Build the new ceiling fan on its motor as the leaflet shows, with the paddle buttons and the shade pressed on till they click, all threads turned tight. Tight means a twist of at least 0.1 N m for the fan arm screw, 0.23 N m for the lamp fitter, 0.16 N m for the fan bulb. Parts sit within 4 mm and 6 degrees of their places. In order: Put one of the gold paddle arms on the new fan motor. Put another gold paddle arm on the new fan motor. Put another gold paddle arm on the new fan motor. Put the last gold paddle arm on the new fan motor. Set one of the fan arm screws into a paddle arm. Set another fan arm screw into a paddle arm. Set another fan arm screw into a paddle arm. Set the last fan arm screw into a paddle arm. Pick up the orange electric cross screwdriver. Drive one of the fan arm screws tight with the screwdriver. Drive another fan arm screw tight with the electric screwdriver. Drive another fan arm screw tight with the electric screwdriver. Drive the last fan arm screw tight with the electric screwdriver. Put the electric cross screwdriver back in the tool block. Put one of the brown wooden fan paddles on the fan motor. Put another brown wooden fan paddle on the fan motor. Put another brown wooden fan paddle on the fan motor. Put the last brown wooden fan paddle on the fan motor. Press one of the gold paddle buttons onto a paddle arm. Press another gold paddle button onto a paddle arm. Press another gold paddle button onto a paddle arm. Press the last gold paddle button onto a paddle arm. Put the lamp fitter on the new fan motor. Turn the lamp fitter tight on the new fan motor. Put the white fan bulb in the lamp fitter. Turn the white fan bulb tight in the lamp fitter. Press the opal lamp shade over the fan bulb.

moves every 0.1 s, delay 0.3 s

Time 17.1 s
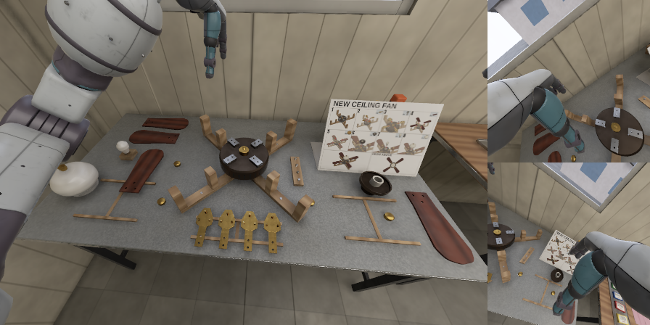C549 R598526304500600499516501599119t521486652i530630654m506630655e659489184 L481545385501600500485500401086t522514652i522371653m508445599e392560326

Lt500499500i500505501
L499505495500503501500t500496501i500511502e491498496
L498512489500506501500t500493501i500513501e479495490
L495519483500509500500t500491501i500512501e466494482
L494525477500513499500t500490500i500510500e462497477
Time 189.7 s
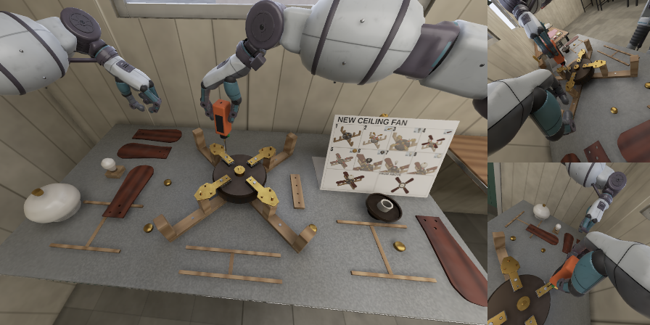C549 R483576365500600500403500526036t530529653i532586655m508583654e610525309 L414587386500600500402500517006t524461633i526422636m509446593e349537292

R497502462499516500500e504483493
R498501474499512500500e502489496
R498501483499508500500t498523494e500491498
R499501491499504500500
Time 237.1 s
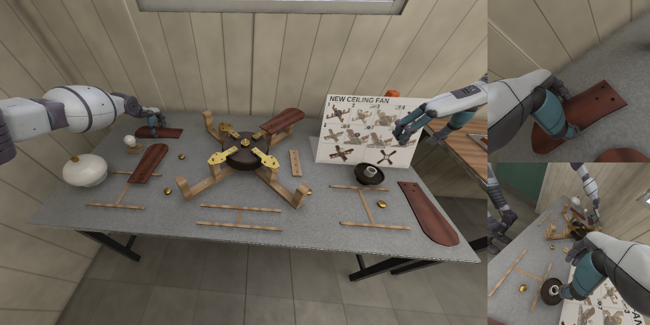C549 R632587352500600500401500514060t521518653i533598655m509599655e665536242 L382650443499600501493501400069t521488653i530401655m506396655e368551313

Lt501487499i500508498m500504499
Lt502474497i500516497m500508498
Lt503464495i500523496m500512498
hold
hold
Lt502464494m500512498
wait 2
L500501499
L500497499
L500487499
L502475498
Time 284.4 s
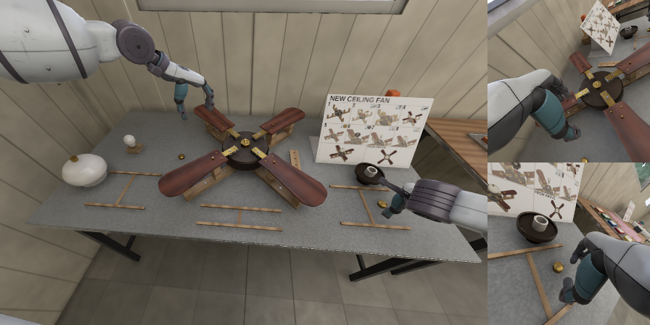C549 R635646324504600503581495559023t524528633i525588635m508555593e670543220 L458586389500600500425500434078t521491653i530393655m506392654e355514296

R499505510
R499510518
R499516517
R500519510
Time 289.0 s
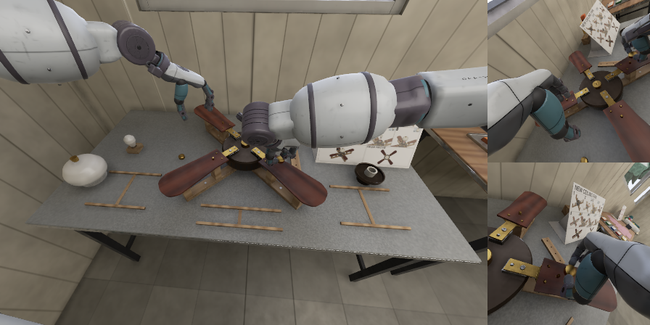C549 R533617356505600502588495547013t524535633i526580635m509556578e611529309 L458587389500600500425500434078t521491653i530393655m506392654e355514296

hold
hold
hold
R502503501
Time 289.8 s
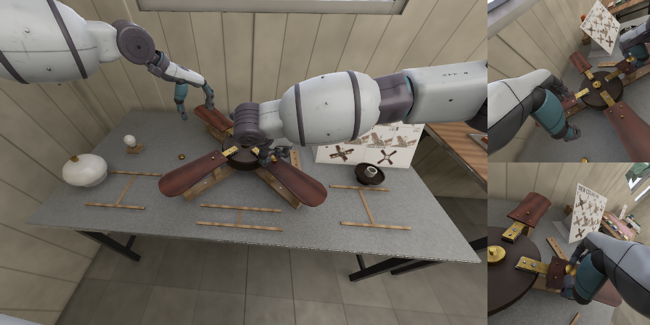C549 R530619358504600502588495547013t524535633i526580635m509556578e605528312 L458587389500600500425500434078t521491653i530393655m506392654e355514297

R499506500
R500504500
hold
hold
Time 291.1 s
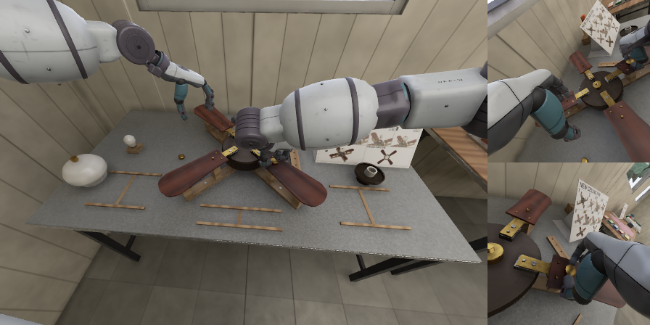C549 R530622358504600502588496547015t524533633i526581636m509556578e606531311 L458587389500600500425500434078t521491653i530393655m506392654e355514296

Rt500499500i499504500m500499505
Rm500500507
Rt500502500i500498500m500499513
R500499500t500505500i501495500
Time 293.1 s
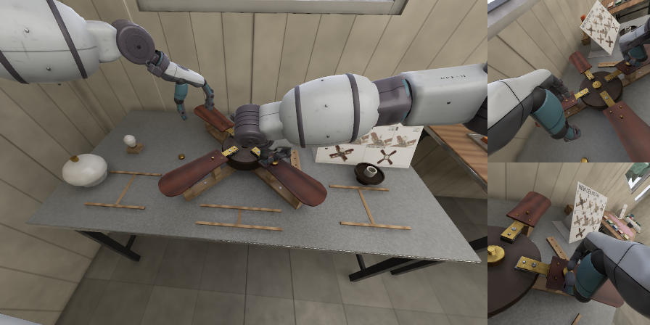C548 R530620358504600503588495547000t524543633i528567634m509554593e606530312 L458586389500600500425500434078t521491653i530393655m506392654e355514297

R501503500t501499500i499509501
R501494500t501495500i498514501e501493499
R502483500500499499500t501489502i498519501e504486497
R504474499501496500500t500488502i498514500e510483493
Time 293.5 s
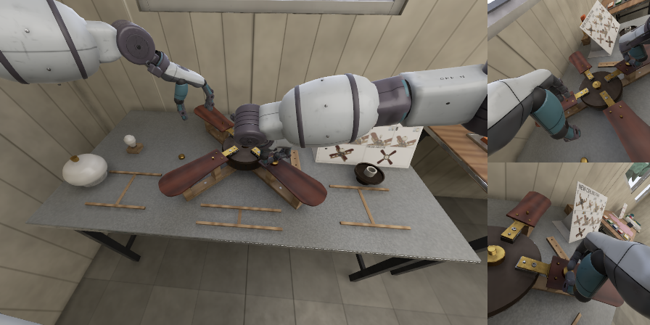C548 R530620358503600503588496546000t524544633i528567634m509554593e606530312 L458586389500600500425500434079t521491653i530393655m506392654e355514297

R513480494502486501500t500489501i499509500e526482483
R522490492503475502500e543484471
R529499491504469503500t500497499i500501500e558492459
R531504491504467504500t500499499e561497451
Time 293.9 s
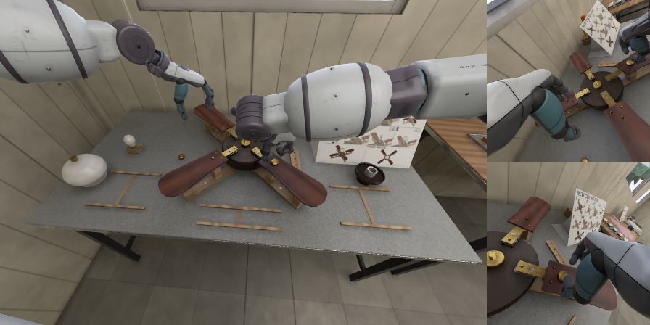C549 R531613357503600503586495551017t524533635i525587635m509554593e608525310 L458587389500600500425500434078t521491653i530393655m506392654e355514296

R531507490503466505500e564502442
R530505490503466505500e562504436
R531509489503467505500e557508433
R531506491502467506500e550508431
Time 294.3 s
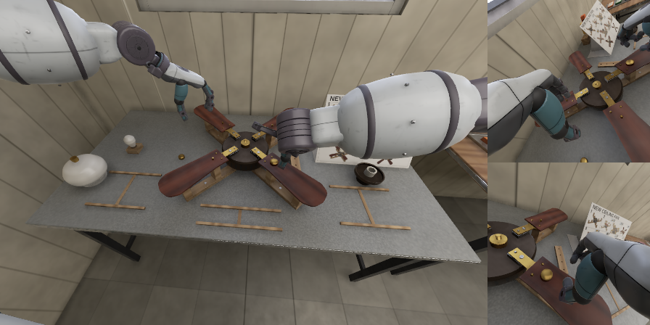C549 R542614354497600507555495583023t524528634i525589635m509554593e628522295 L458587389500600500425500434079t521491653i530393655m506392654e355515297

R531506491501467506500e541503435
R531507491500467506500e529498445 Le500499500
R526507493500472506500e518493461 Le500500500
R520506496500478505500
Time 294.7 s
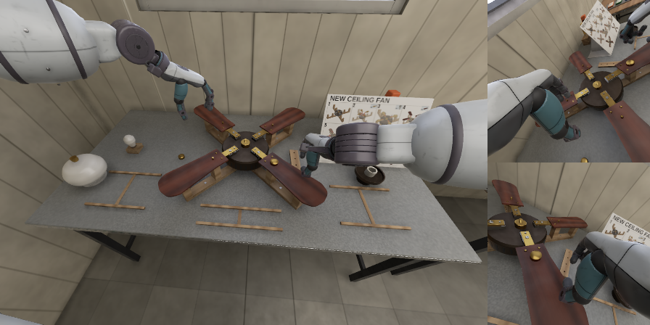C549 R554616349487599505509496600023t524528634i525589635m509554593e651523269 L458586389500600500425500434079t521491653i530393655m506392654e355514296

R516508496499480504500
R515513497498482504500
R513523499499486503500
R511531499499489502500e496504511
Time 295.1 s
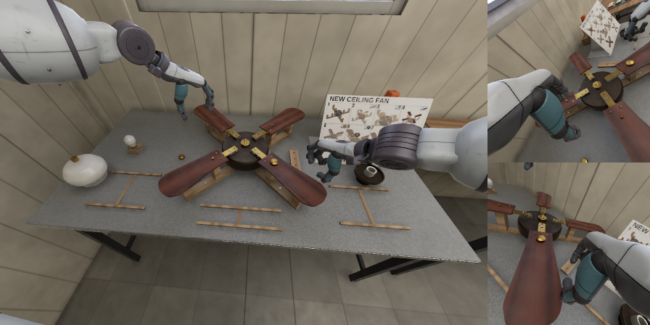C549 R564619346480598498471496596023t524528634i525589635m509554593e660520252 L458587389500600500425500434079t521491653i530393655m506392654e355514297

R510536498499490502500e501524507
R510540498499491501500e505538502 Le500500500
R509541498499492501500e505543500
R507534498499494501500e505542496
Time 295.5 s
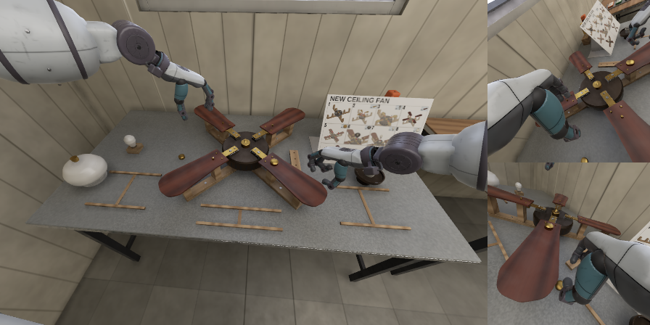C549 R569629345477597492452496588023t524528634i525589635m509554593e658516254 L458587389500600500425500434079t521491653i530393655m506392654e355514297

R504521499501496501500e505532492
R502510499501498500500
hold
hold
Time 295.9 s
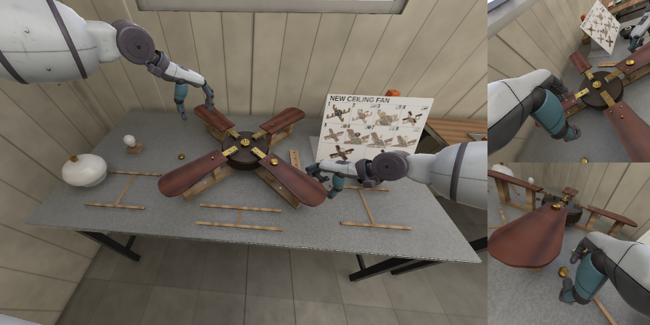C549 R572644344477597488443496582023t524528634i525589635m509554593e660533254 L458586389500600500425500434079t521491653i530393655m506392654e355514296

hold
hold
hold
R491506503e497506507
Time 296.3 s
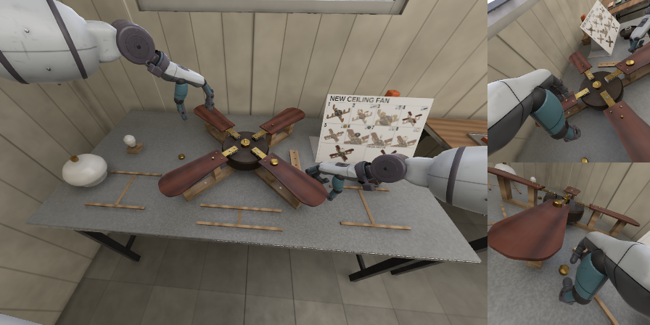C549 R572646344477597488442496581023t524528634i525589635m509554593e661536253 L458586389500600500425500434079t521491653i530393655m506392654e355514296

R483512505e494512513
R485517505e493514514
R493518503e495509510
R498516500e497506506
R500511499e499505502
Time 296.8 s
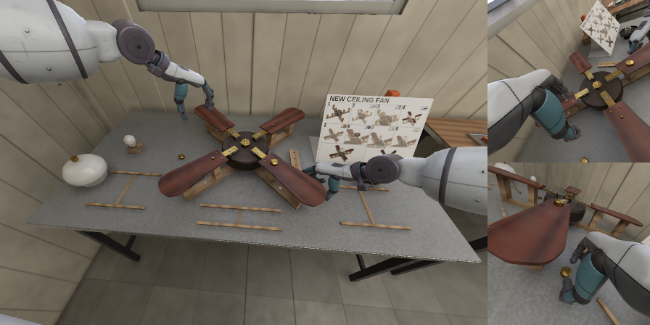C549 R569648345477597488442496581023t524528634i525589635m509554593e659539257 L458586389500600500425500434079t521491653i530393655m506392654e355514297

R500505500e499502502
Re500501500
Rt499499500
hold
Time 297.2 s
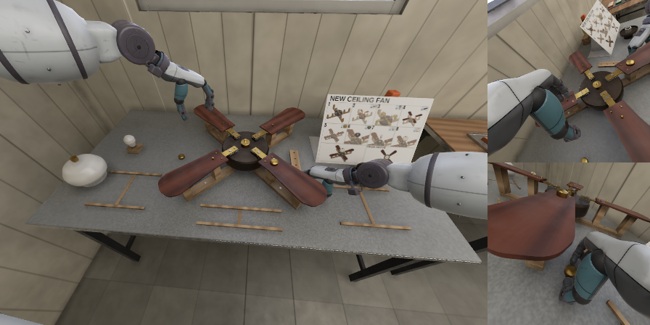C549 R567655346477597488442496581023t525528633i525589635m509554593e658542259 L458587389500600500425500434079t521491653i530393655m506392654e355514296

hold
hold
Rt499501501i500498500
Rt499504501i500495500
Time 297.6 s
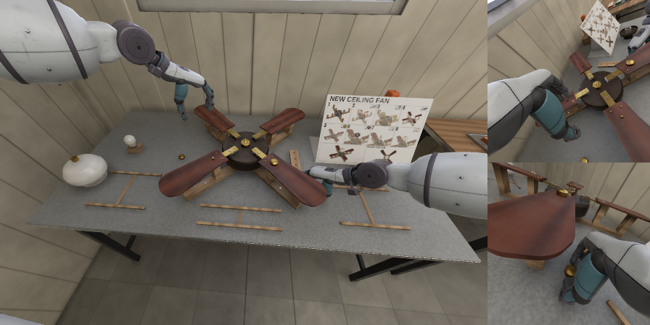C549 R567655346477597488442496581023t525528633i525589635m509554593e658542260 L458587389500600500425500434079t521491653i530393655m506392654e355514297

hold
Rt500504500i501495500
Ri501495500
Rt500503500i501495500
Rt499503501i500495500
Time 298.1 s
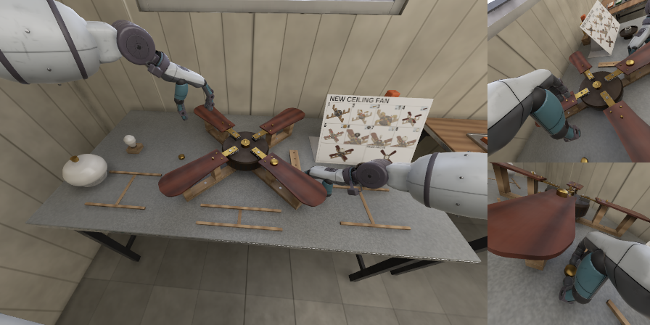C549 R567655346477597488442496581019t525530633i525584635m509554593e658542260 L458587389500600500425500434079t521491653i530393655m506392654e355514297

Rt499500501i500499500
Rt499501500i500498499m500500499
Rt500503499i501496498m500500496
R500500500
R500490500t500504499i501494498m500500496
R499476500i501495498m500500496e504488493
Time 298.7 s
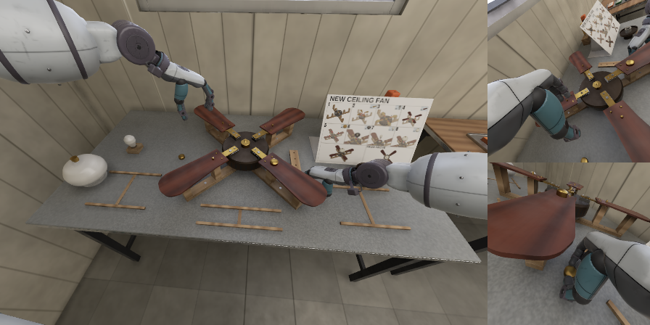C549 R567655346477597488442496581014t525532633i526579636m509554592e658542260 L458587389500600500425500434079t521491653i530393655m506392654e355514297

R500459500t499502499i500496499m500500496e506481488
R500447500t499501499i500497499m500500496e507476485
R499440502e506475485
R497443505t500502499i501496498e503480490
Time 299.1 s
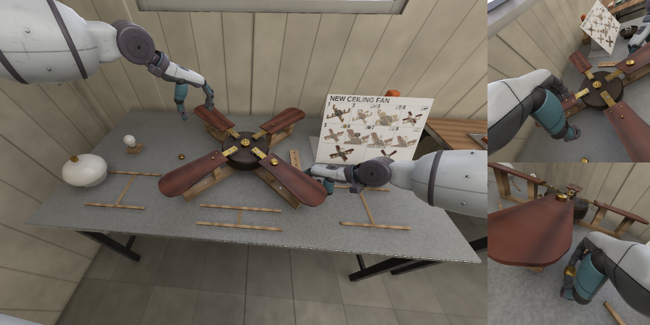C549 R567650346477597489442496581012t525534633i526579635m509554587e658540258 L458587389500600500425500434079t521491653i530393655m506392654e355514296

R489457522499499501500i501495498m500501499e494485511
R480474539499498501500t500503499m500501498e483490535
R474488551499497500500t500503498m500501497e475498549
R473494555t500502499i500496499m500500498e471502551
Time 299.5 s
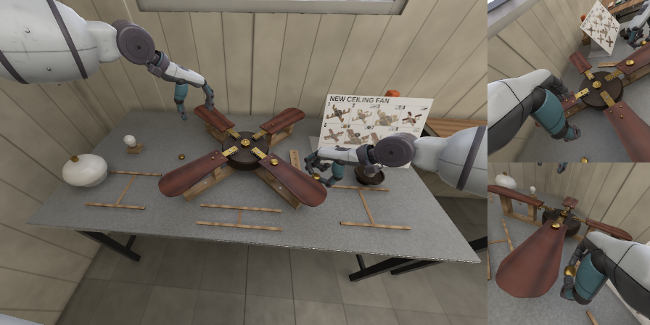C549 R566627347477597489442495581013t524534633i526579636m509554583e661530252 L458587389500600500425500434079t521491653i530393655m506392654e355514297

R473496555500499500500t500501499m500500501e469506549
R474496554501498500500e467508547
R474498553t500502499i501495498e465510545
R473498554501499500500m500500499e463512543
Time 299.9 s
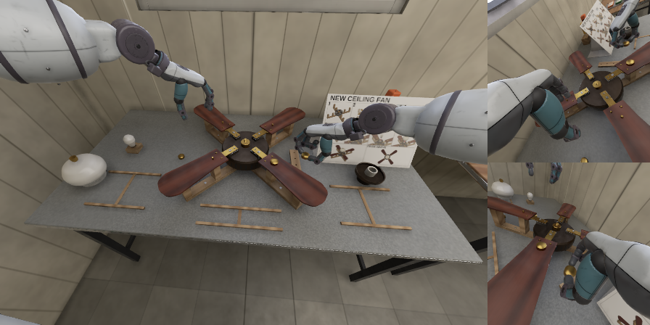C549 R557619366477596487440497580013t524534633i526579636m509555580e652528269 L458586389500600500425500434079t521491653i530393655m506392654e355514296

R473498555501499500500t500503499i501494498m500500498e461512540
R474499554501499500500t500504498e459514538
R476499550501499500500m500500498e459514534
R480502543501499500500e462514528
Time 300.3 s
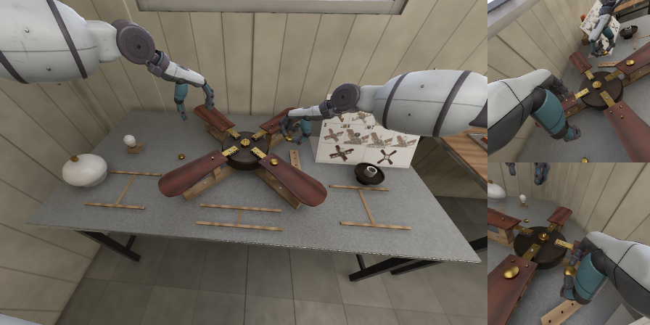C549 R545617389477596486437496578013t524534634i526579636m509555582e636532289 L458586389500600500425500434079t521491653i530393655m506392654e355514297

R486503532
R491505520
R496504510
Rt500502499i501495498
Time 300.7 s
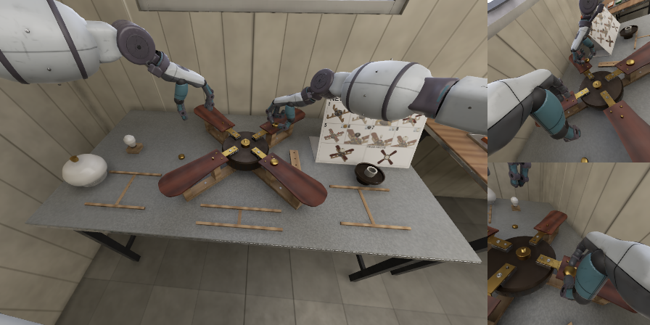C549 R534617410477596485435496576013t524534633i526579636m509555579e619539304 L458587389500600500425500434079t521491653i530393655m506392654e355514296

Rt500501499i500496498m500500501
Rt500500499i500497498m500500503
Rm500500504
Rt500501499
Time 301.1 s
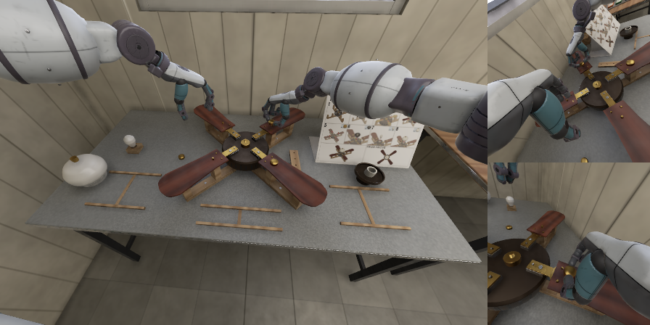C549 R531618416477596486435496576013t524534633i526579636m509555579e613542308 L458587389500600500425500434079t521491653i530393655m506392654e355514296

Rm500499503
hold
R501500500
R503502502
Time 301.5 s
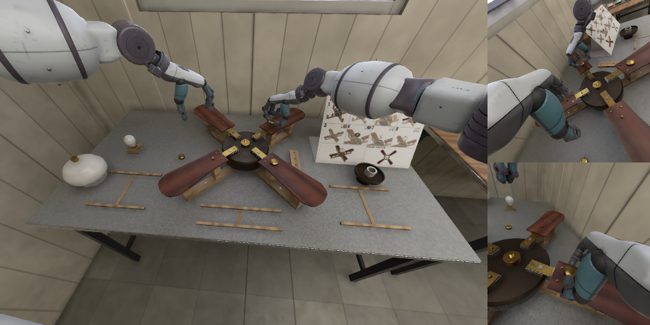C549 R532618416477596486435496576013t525533633i526579636m509555583e613542308 L458587389500600500425500434079t521491653i530393655m506392654e355514297

R504505503
R503508503
R501508501
R500508500
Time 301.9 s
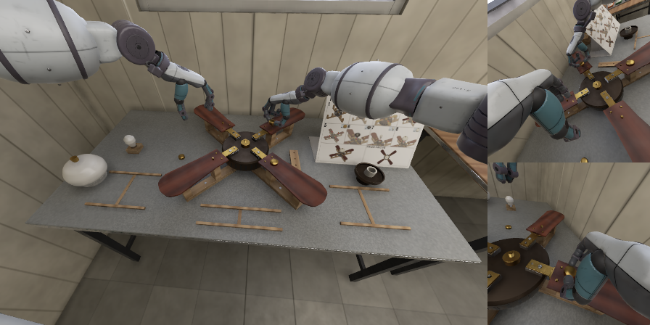C549 R532619416477596486435496576013t525534633i526579636m509554585e613542308 L458587389500600500425500434079t521491653i530393655m506392654e355514297

R500507500
hold
hold
hold
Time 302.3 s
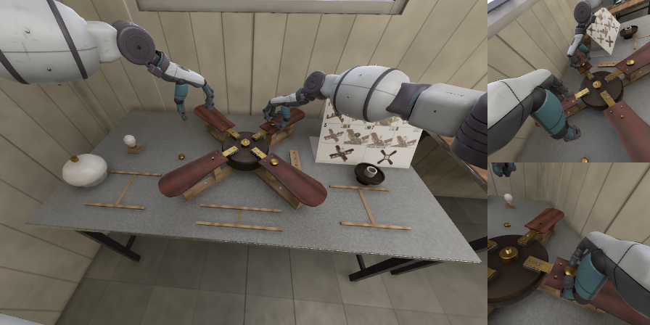C549 R533622417477596486435496576013t525534633i526579636m509554585e612545308 L458587389500600500425500434079t521491653i530393655m506392654e355514296

hold
Rt500501500i500498500
R500499500t499500500i500499500
R500496500t500499500i500501500
R500494500
